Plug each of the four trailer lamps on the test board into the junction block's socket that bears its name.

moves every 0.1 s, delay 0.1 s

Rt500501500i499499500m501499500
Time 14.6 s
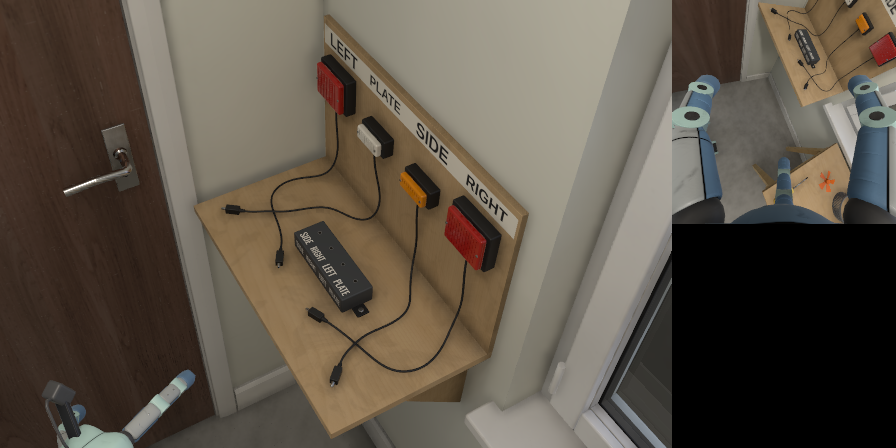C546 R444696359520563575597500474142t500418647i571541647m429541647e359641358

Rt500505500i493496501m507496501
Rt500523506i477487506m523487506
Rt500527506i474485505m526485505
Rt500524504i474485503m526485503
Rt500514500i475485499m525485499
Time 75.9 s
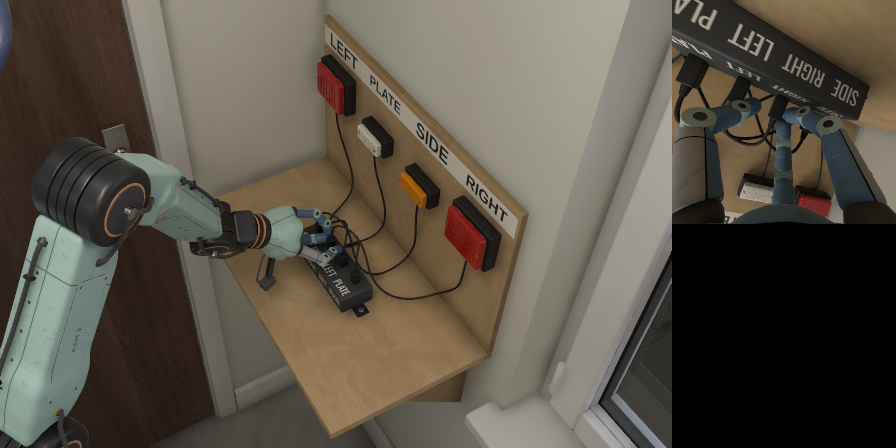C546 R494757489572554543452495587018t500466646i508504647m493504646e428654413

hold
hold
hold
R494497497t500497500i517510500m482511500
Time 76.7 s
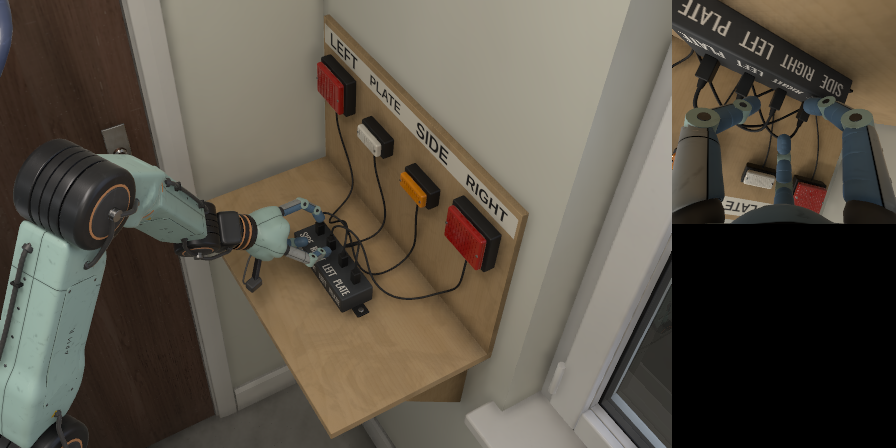C546 R487753485572554543452495587059t500460647i531518647m468518647e424651409

R472479484
R473477485
R475477486i501500500
R480481489
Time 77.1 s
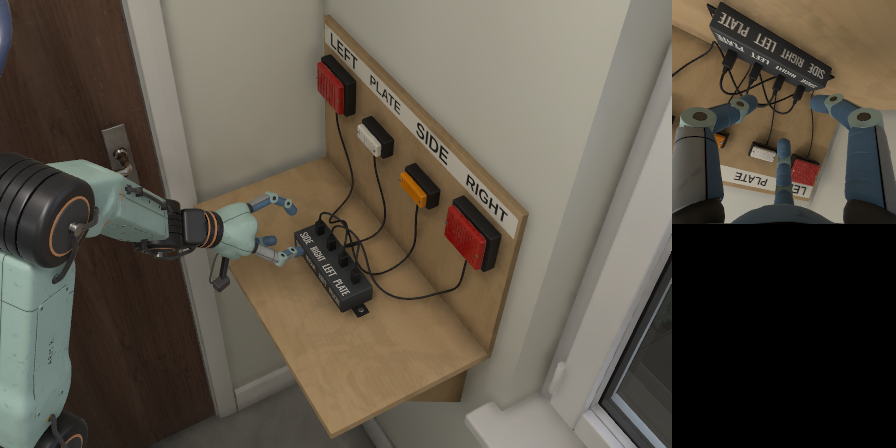C546 R475744478572554543452495587066t500459647i535521647m464520647e417645397

R487486492
R494492496
hold
hold
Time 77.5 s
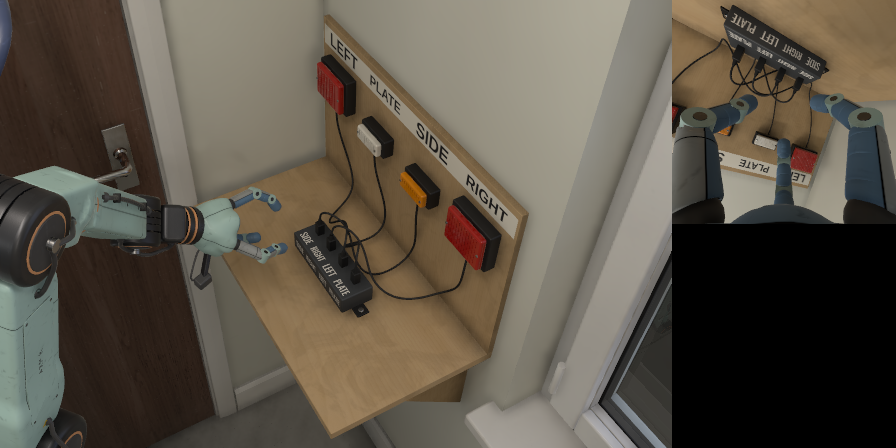C546 R470739475572554543452495587066t500459647i536520647m464520647e413642388

hold
hold
hold
hold
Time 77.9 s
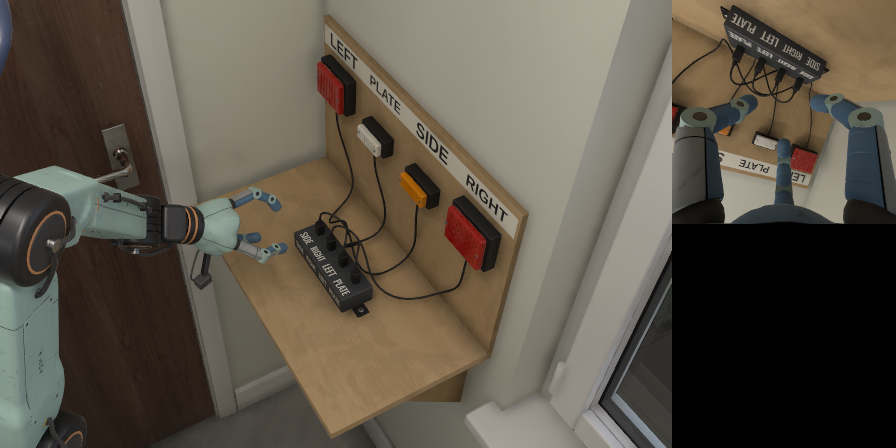C546 R470739475572554543452495587066t500459647i536520647m464520647e413642388

hold
hold
hold
hold
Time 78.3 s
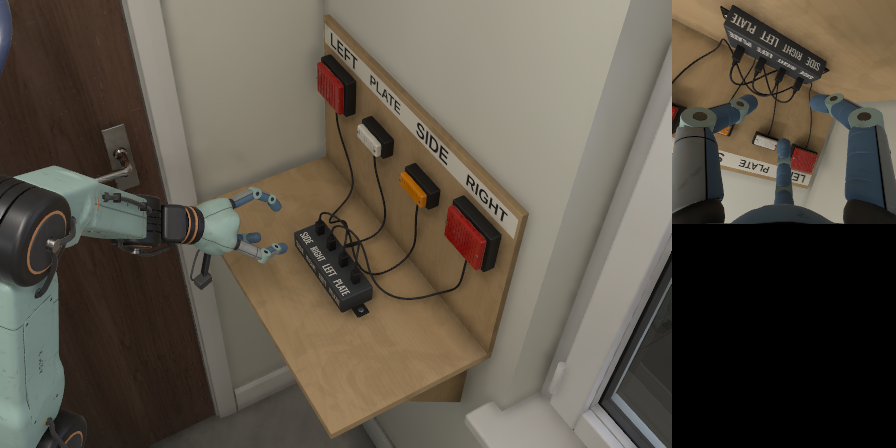C546 R470739475572554543452495587066t500459647i536520647m464520647e413642388

done
